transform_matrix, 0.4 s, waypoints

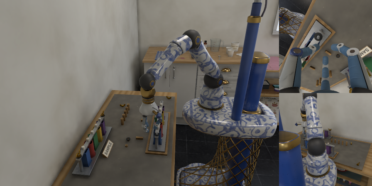R 399 357 1029, -3 -1 -100, 99 15 -3, 35, tips 0 -26 147, 22 13 147, -22 13 147. Base. Camera 271 1263 1681, 17 -88 -45, -98 -17 -4
matrix: -0.146 0.989 -0.026 0.399 0.989 0.146 -0.008 0.357 -0.004 -0.026 -1.000 1.029; gripper: 0.035; thumb: 0.000 -0.026 0.147; index: 0.022 0.013 0.147; middle: -0.022 0.013 0.147
base: 0.000 0.000 0.000

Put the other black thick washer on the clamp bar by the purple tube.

matrix: 0.251 0.968 -0.001 0.527 0.968 -0.251 0.002 0.310 0.002 -0.001 -1.000 0.961; gripper: 0.036; middle: -0.022 0.012 0.147
